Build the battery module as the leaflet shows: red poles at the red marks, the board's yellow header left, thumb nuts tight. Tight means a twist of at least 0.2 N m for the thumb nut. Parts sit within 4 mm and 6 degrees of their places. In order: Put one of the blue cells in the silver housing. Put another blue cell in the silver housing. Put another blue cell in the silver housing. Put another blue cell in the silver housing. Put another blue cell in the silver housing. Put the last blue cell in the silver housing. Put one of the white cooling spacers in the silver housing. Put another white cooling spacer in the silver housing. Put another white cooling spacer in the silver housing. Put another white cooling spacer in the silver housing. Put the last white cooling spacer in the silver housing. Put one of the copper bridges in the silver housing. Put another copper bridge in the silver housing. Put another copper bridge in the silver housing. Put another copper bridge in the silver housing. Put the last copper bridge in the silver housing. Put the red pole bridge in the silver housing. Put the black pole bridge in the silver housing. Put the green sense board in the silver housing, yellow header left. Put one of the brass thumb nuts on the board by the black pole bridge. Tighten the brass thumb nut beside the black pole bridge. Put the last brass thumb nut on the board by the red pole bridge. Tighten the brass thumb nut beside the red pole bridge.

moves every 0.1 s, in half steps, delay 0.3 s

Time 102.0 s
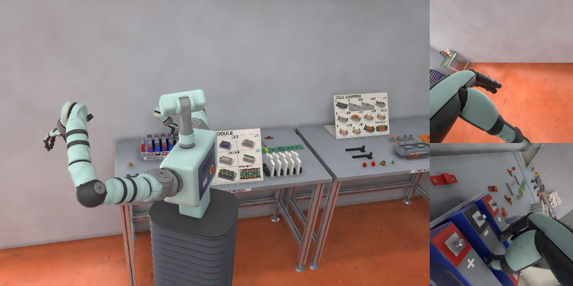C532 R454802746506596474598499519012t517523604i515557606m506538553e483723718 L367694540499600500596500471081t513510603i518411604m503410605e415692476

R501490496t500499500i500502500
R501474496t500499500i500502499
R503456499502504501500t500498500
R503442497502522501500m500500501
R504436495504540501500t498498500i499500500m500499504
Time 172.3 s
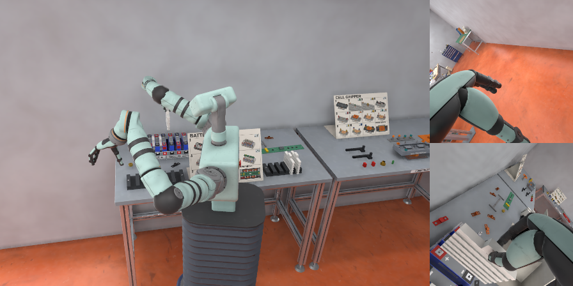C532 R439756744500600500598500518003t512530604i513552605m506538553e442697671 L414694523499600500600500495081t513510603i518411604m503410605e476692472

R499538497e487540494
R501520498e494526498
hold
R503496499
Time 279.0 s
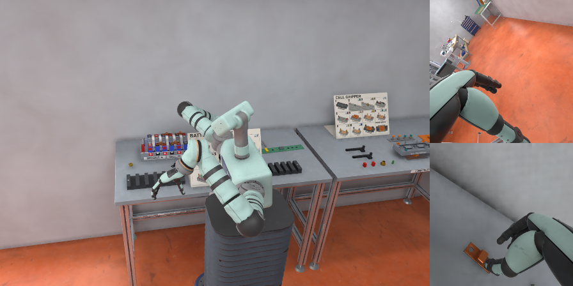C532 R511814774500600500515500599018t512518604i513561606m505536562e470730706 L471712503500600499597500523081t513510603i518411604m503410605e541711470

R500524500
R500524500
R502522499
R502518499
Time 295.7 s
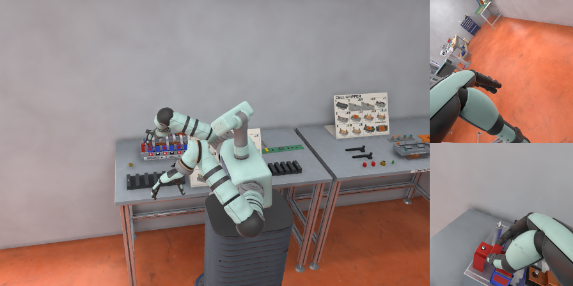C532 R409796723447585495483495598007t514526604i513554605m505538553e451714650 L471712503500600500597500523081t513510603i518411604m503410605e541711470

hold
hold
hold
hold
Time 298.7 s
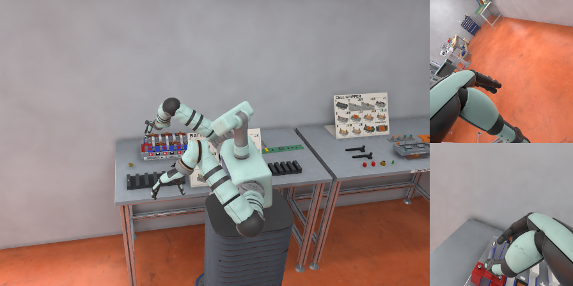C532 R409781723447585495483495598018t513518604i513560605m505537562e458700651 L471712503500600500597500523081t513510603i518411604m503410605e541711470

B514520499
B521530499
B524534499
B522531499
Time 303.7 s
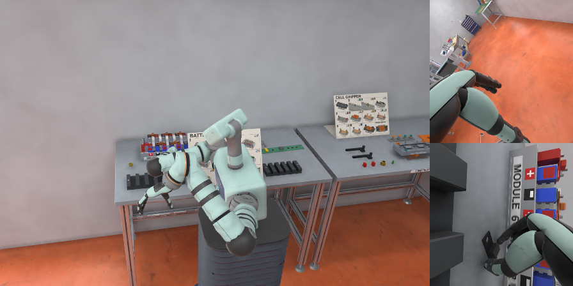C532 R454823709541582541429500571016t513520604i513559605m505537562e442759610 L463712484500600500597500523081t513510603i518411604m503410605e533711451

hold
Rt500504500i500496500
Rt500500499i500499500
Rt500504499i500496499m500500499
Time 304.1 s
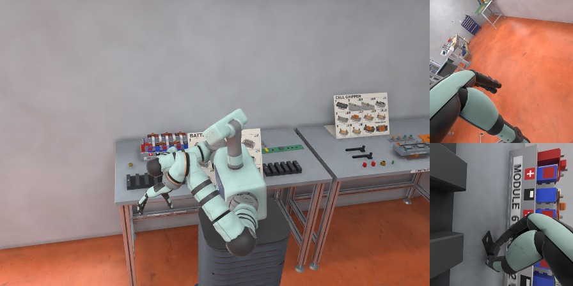C532 R454823709541582541429500571009t513524604i513555605m505537562e442759610 L463712484500600500597500523081t513510603i518411604m503410605e533711451

Rt501508498i501492498m500500497
Rt501510497i501490497
Rm500500497
Rt500510497i501490497m500500497
hold
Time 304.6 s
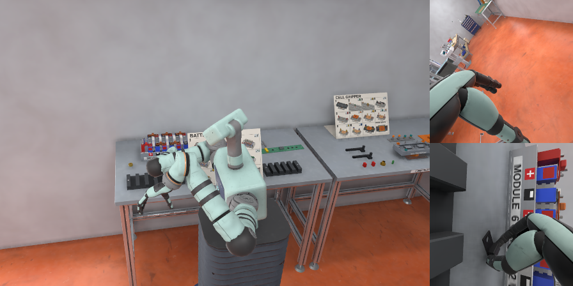C532 R454823709541582541429500571008t513525604i513554605m505537561e442759610 L463712484500600500597500523081t513510603i518411604m503410605e533711451

Rm500500497
R501496502
R501484502
R503468500m500500498
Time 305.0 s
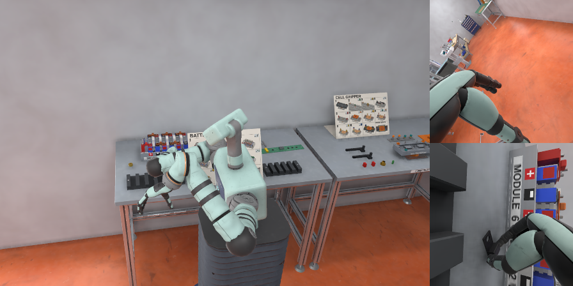C532 R454823709541582541429500571007t513526604i513553605m505537557e442759610 L463712484500600500597500523081t513510603i518411604m503410605e533711451

R503454500500506500500
R503442503500510500500
R500426503500516500500m500501498
R503412503500522500500
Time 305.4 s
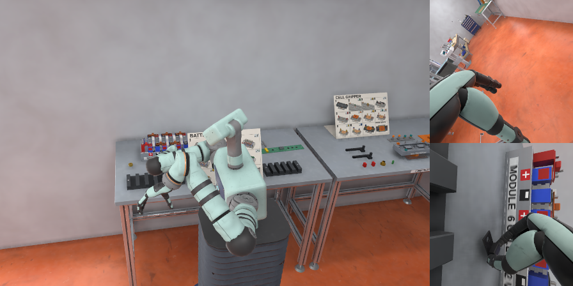C532 R454818709541582540430500571007t513526604i513553605m506537555e441753610 L463712484500600500597500523081t513510603i518411604m503410605e533711451

R506402508500528500500e515328545
R511400519500534500500
R526418543500534500500
R540444566500534500500
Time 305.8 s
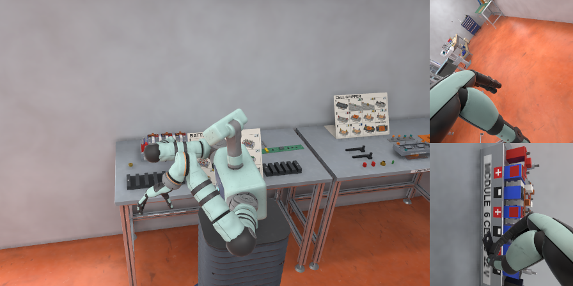C532 R454801709546582534440500580007t512526604i513553605m506538553e442725615 L463712484500600500597500523081t513510603i518411604m503410605e533711451

R550482575499532498500
R552512577499530498500
R542524569502524499500
R536522556502516499500
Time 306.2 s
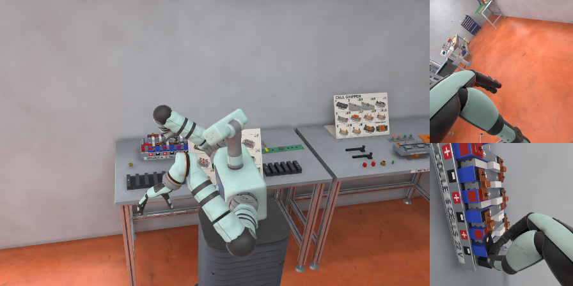C532 R461786719553582521463500593008t512526604i513553605m506538553e454696642 L463712484500600500597500523081t513510603i518411604m503410605e533711451

R532516544501512502500
R525512533501508502500
R514506517
hold
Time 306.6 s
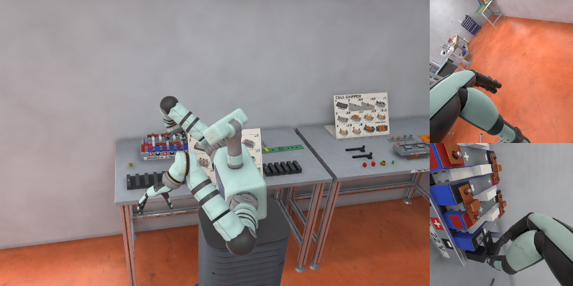C532 R470791733556582511479501598008t512526604i513553605m506538553e456700657 L462712484500600500597500523081t513510603i518411604m503410605e532711451

R502496499
R502496499
hold
hold
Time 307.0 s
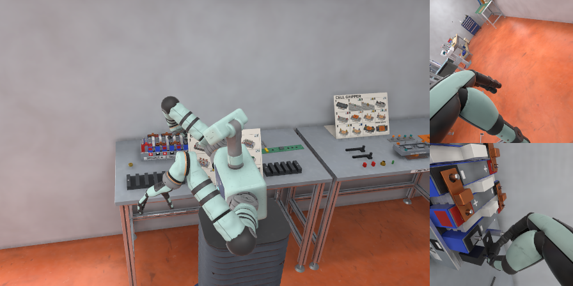C532 R472793736556582510481500598008t512526604i513553605m506538553e456702659 L463712484500600499597500523081t513510603i518411604m503410605e532711451

hold
hold
R502496499
hold
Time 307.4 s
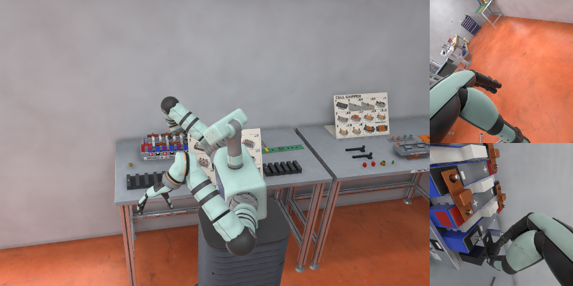C532 R472793736556582511481500598008t512526604i513553605m506538553e455702659 L463712484500600499597500523081t513510603i518411604m503410605e532711451

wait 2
R500502500504498502500
R502508499505494503500
R503510497504496502500
R503510497
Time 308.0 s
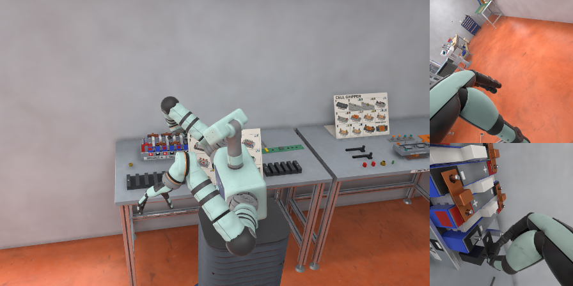C532 R472793736556582512480499598008t512526604i513553605m506538553e454703658 L463712484500600499597500523081t513510603i518411604m503410605e532711451

R502508499
R503508500
R504508502
R503506500
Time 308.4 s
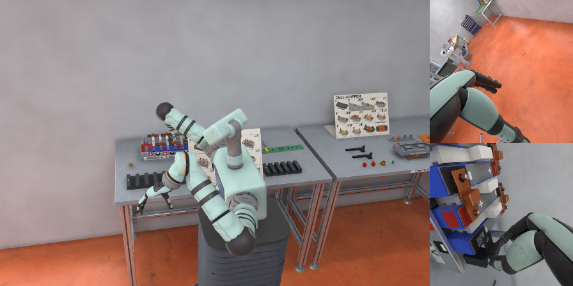C532 R472796736555582515479497598008t512526604i513553605m506538553e450708655 L463712484500600500597500523081t513510603i518411604m503410605e532711451

R502502499
hold
hold
hold
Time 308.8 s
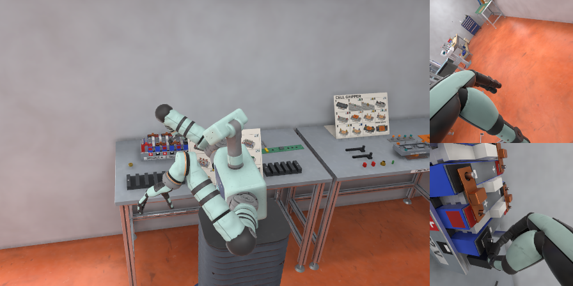C532 R472797736555582515479497598008t512526604i513553605m506538553e449710655 L463712484500600499597500523081t513510603i518411604m503410605e532711451

Rt501505499i501495499
Rt499500500i500500501
Rt500499500i500501500
Rt500498500i500501500
Rt500498500i500502499
Rt500497500i500503500
Rt500496500i500504500
Ri500504500m500499504
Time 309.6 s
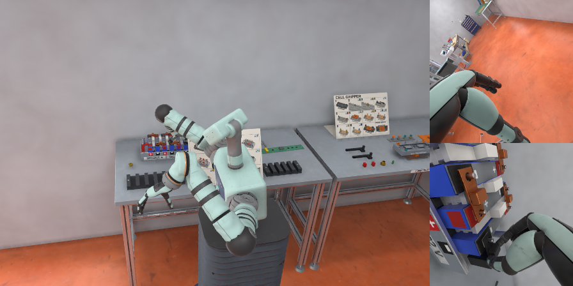C532 R472797736555582515479497598011t512523604i513555605m506538553e449710655 L463712484500600500597500523081t513510603i518411604m503410605e532711451

Rt501497500m500500505
Rm500500505
R503490500m500500505
R503476500m500500504
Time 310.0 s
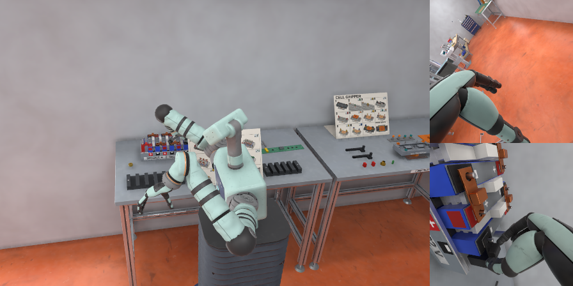C532 R472797736555582515479497598016t512520604i513560605m506537556e449710655 L463712484500600499597500523081t513510603i518411604m503410605e532711451

R503464500m500499504
R503458500
R502458499t500499500
R502464499
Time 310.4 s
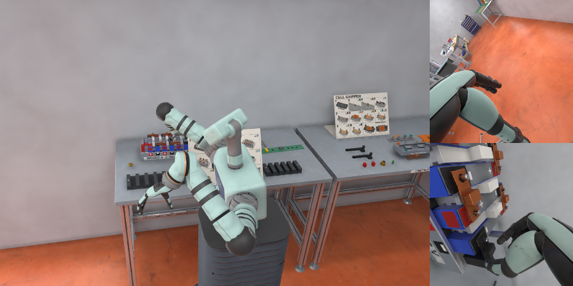C532 R472793736555582515479497598017t513519604i513560605m506537561e451705655 L463712484500600499597500523081t513510603i518411604m503410605e532711451

R503474500
hold
hold
hold
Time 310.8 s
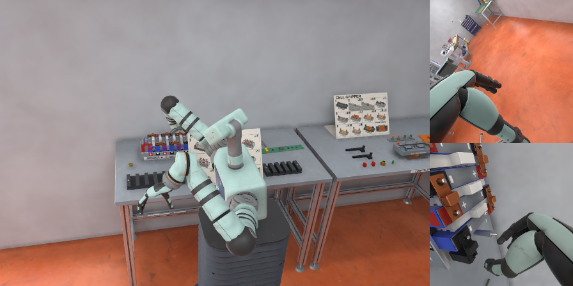C532 R472786736555582515479497598018t513518604i513560605m506536562e457698655 L463712484500600500597500523081t513510603i518411604m503410605e532711451

Rt500499501i500502501m500500501
Rt500493502i501509502m499501509
Rt500483501i503517501m498512529
Rt500476499i506523499m497536540
Rt500477498i505518498m500549534
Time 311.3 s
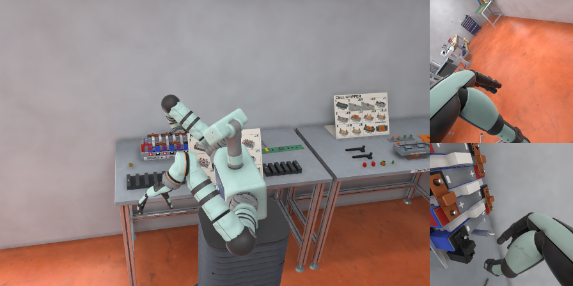C532 R472786736555582515479497598021t512517605i513563606m505536564e457698655 L463712484500600499597500523081t513510603i518411604m503410605e532711451

Ri505513498m501539517
Rm502526503
hold
hold
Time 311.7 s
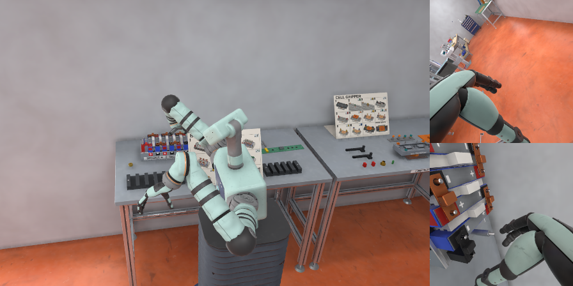C532 R472786736555582515479497598078t512492604i518586605m504578606e457698655 L463712484500600499597500523081t513510603i518411604m503410605e532711451

hold
hold
hold
hold
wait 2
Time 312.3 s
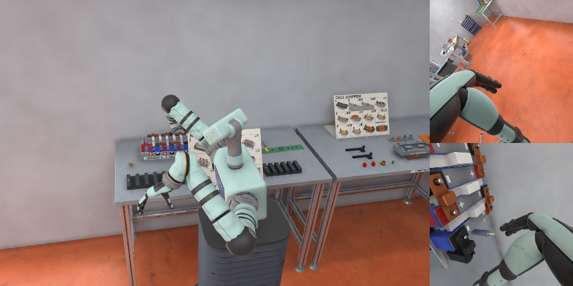C532 R472786736555582515479497598081t512489603i520587605m505589605e457698655 L463712484500600500597500523081t513510603i518411604m503410605e532711451

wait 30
R502476499t500509501i500496500m501496500
R502454499t500514501i500491500m501491500
R503446500t500516501i500489500m500488500
R506450500t500513500m500488500
R504470499t500513500i500492499m500488500
Rt500507500i500489500m500488500
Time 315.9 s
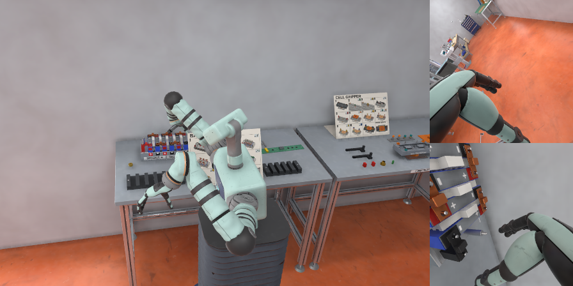C532 R472778736555582515479497598066t513501604i520578606m506582605e462691655 L463712484500600499597500523081t513510603i518411604m503410605e532711451

Rt500508500i500488500m500488500
R501498502t500506500i500499500m500499500
Rt501517498i500496500m500496499
R503496500t500502500m500497500
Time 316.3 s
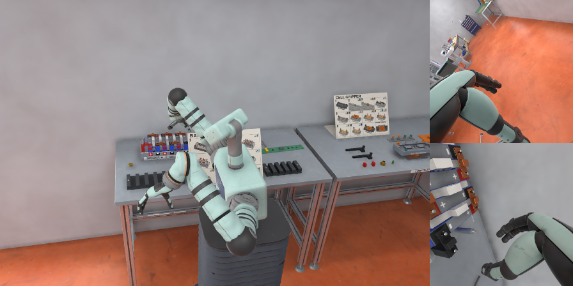C532 R472774736555582515479497598042t512512604i520567605m505567605e465688654 L463712484500600500597500523081t513510603i518411604m503410605e532711451

Rt501508499i500492499m500492499 B500500498
Rt500493501i500498500m500498500 B499500490
B498499478
B497499467
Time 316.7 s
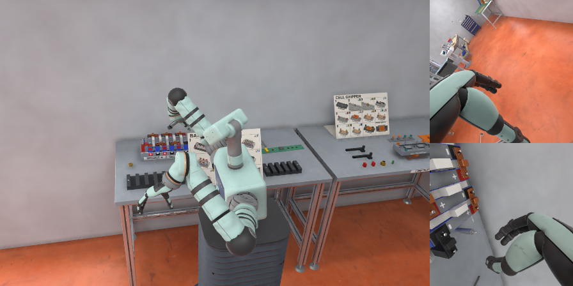C532 R473774736555582514479497598029t513521604i520563605m505563605e465688655 L463712484500600500597500522081t513510603i518411604m503410605e532711451

Rt500497500 B495498458
B494498449
B493498440
B493497433
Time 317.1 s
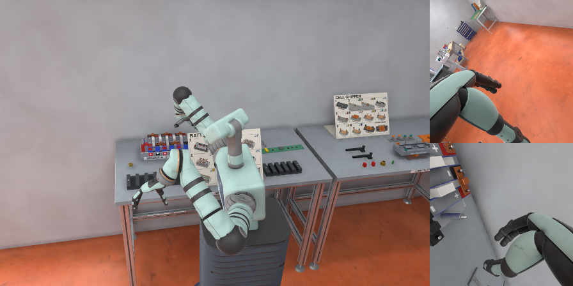C532 R489774742556582509488497599034t513516605i520562605m505563605e474688662 L455712493500600500599500513081t513510603i518411604m503410605e521711453

B492497429
B492497426
B492497424
B491497424
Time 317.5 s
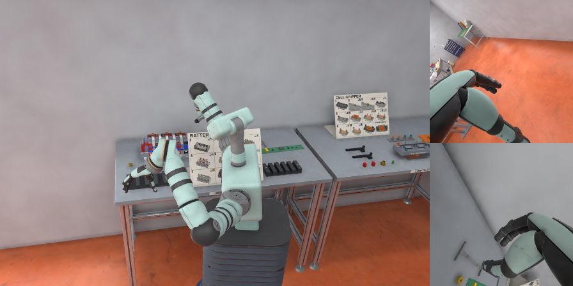C532 R526774752557582498509497600034t513516604i520562605m505563605e495688676 L443712514500600500600500493081t513510603i518411604m503410605e499711462

B492497427
B492497430
B493497435
B494498442
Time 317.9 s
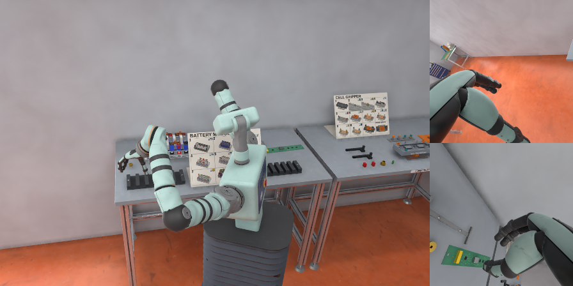C532 R570774753555582484532497595034t513516604i520562605m505563605e522688687 L434712542500600500595500470081t513510603i518411604m503410605e476711477

B494498450
B495498459
B497499470
B498500481
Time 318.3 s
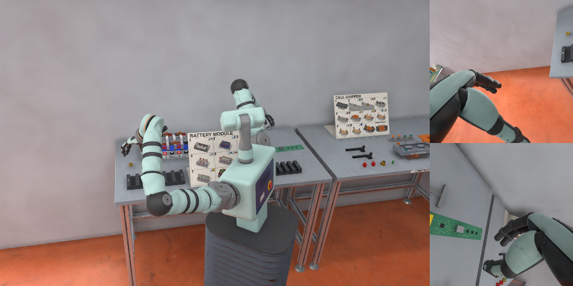C532 R604774747551582475548497587034t513516604i520562605m505563605e545688690 L431712564500600500588500453081t513510603i518411604m503410605e462711493

B499500492
hold
hold
hold
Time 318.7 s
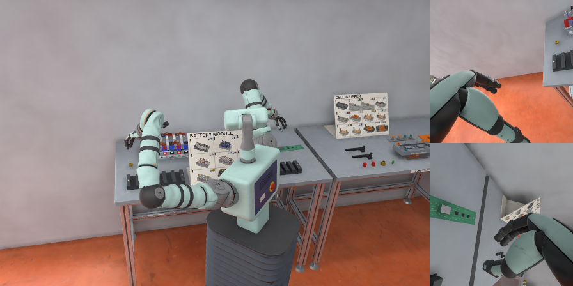C532 R616774743549582471554497584034t513516604i520562605m505563605e553688691 L431712572499600500585500447081t513510603i518411604m503410605e457711499

hold
R510498521504492504500
R516500546505482510500
R522510564508470521500
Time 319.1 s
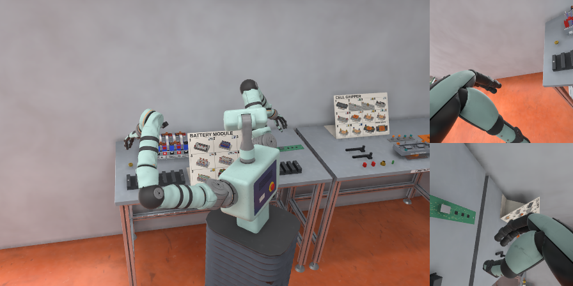C532 R615774743549582472554497584034t513516604i520562605m505563605e553688691 L431712571500600500585500447081t513510603i518411604m503410605e457711499

R528522573510460527500
R526542567509454533500
R523558554509450537500
R519570536507448537500e573554539
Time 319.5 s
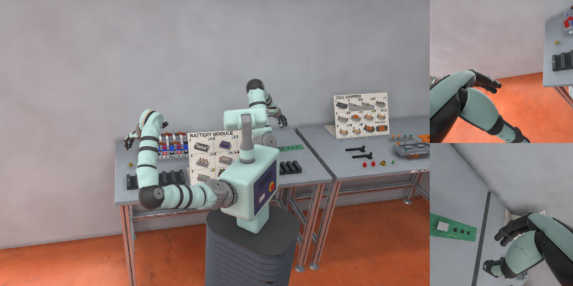C532 R619777757542590486535499594034t513516604i520563605m505563605e566689695 L431712571500600500585500447081t513510603i518411604m503410605e457711499

R512578519503448536500e567566538
R507578507499454534500
R506576501497460530500
R506568497498470522500
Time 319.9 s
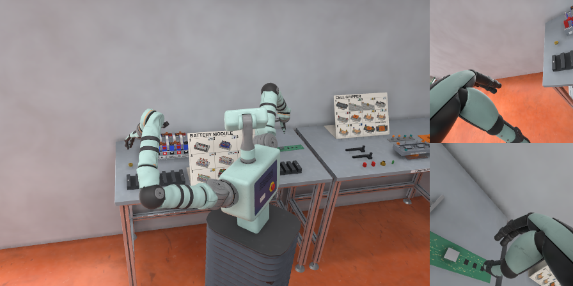C532 R622794766518598500498500600034t513516604i520563605m505563605e585699702 L431712571499600500585500447081t513510603i518411604m503410605e457711499

R504554496499480514500
R502540496499490508500
R500528498500496504500
R500514498
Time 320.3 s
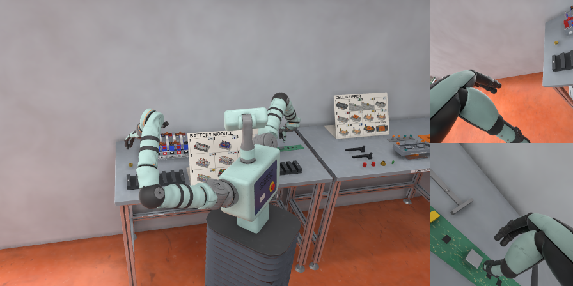C532 R622809766501600500475500597034t513516604i520563605m505563605e600713705 L432712572499600500585500447081t513510603i518411604m503410605e457711499

hold
hold
hold
hold
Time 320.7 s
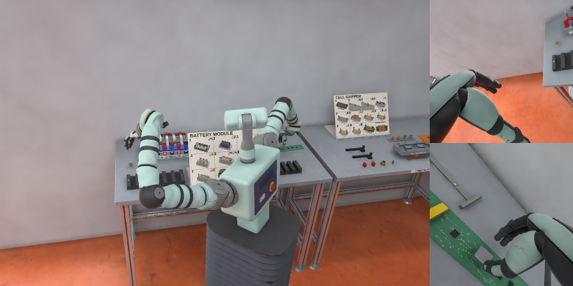C532 R622814766500600500473500596034t513516604i520563605m505563605e603717705 L431712572500600500585500447081t513510603i518411604m503410605e457711499

hold
R502496496
hold
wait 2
R498506498
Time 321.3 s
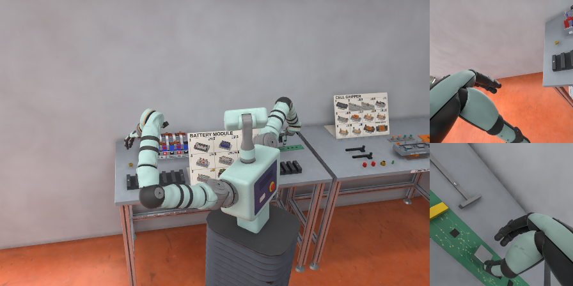C532 R623814766500600500473500596034t513516604i520563605m505563605e603717705 L431712572499600500585500447081t513510603i518411604m503410605e457711499

R496516496
R498522496
R500524498
R500522498
R500518498
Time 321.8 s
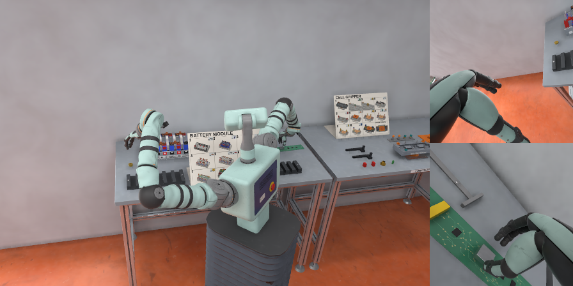C532 R622816766500600500473500596034t513516604i520563605m505563605e605719705 L431712572499600500585500447081t513510603i518411604m503410605e457711499

R500508496
hold
R500496498
hold
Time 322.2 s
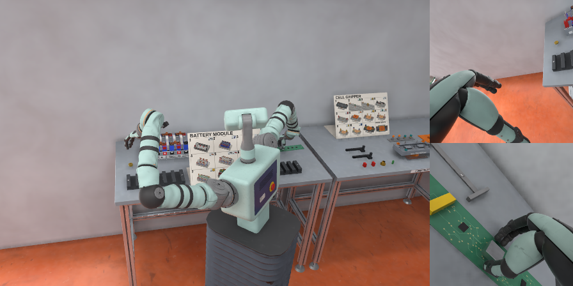C532 R622822766500600500473500596034t513516604i520563605m505563605e607722704 L431712572499600500585500447081t513510603i518411604m503410605e457711499

Rt500503500i500497500m500498500
Rt500505500i500495500m500496500
Rt500505500i500495500
Rt500505500i500494500m500496500
Rt500504500i500494500m500496500
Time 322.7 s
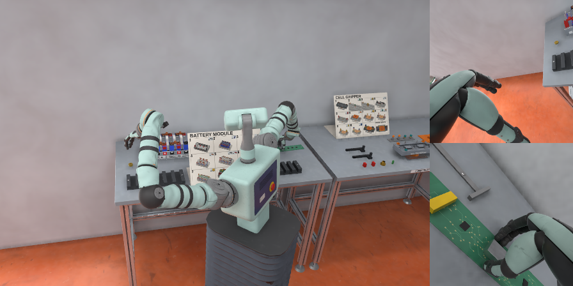C532 R622822766500600500473500596032t513517604i520561606m505562605e607722704 L431712572499600500585500447081t513510603i518411604m503410605e457711499

Rt500504500i500494500m500496500
Rt500504500i500494500m500496500
Rt500499500i500499499m500496500
Ri500500499m500496500
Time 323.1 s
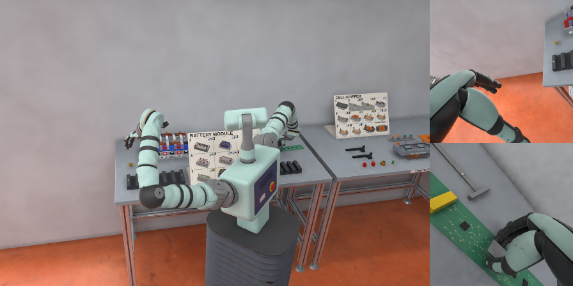C532 R622822766500600500473500596022t513522604i520555606m505557605e607722704 L431712572499600500585500447081t513510603i518411604m503410605e457711499

Rm500495500
Rt500507498i499495499m500500499
Rt501513497i499492499m500498499
Rt501518496i499491498m500497498
